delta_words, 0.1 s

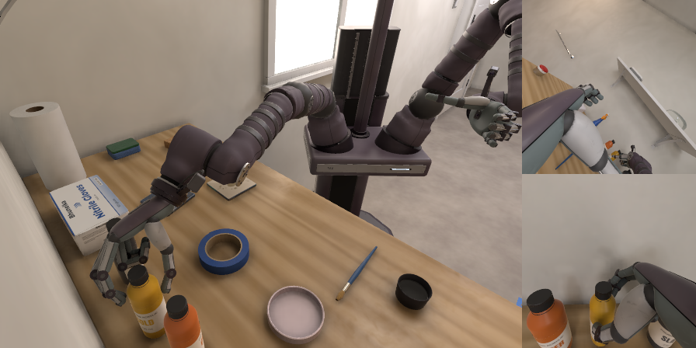R -191 427 298, 10 83 -55, -92 -14 -38, 51, tips 15 9 140, 24 76 140, 6 76 140, -9 32 68, -22 32 61. L 407 235 604, -96 -17 -21, -22 8 97, 114, tips 15 48 120, 21 -133 123, 4 -133 123, -13 -134 119, -31 -134 100. Camera 1427, 0 56 83, 100 0 0

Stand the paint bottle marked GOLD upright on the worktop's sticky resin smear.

R down 2 near 1 tipaway 0 open 9t499494500i500504501m500503501r500500502l500500502 L right 0 tipaway 0t500500500i500499500m500500501r500500500l500500500
